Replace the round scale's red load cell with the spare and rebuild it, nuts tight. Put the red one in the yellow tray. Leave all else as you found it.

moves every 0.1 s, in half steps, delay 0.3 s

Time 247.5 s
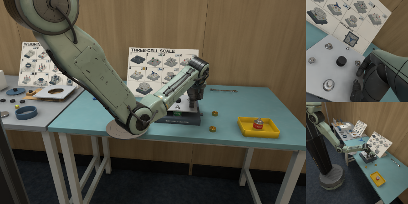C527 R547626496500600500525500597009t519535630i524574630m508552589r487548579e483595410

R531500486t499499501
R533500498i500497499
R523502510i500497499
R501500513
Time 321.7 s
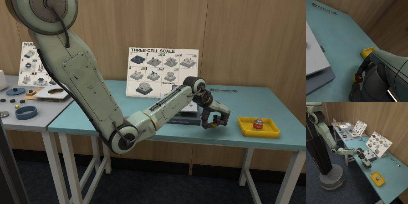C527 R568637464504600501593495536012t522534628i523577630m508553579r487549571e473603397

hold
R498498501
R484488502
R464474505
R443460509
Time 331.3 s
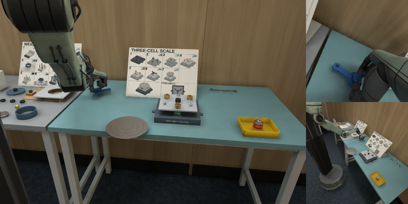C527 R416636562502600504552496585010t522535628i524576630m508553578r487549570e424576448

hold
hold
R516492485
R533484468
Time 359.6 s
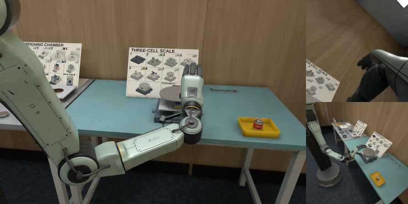C527 R535586462516528595504404527115t519487647i528626649m505626650r484627645e450606368

hold
hold
hold
hold
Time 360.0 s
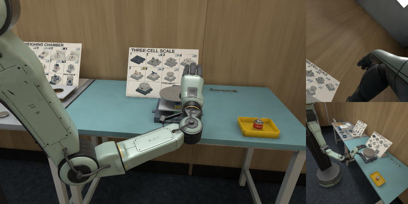C527 R535586462516528595504404527115t519487647i528626649m505626650r484627645e450606368

hold
hold
hold
hold
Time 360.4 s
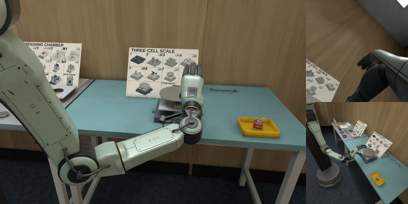C527 R535586462516528595504404527115t519487647i528626649m505626650r484627645e450606368

done
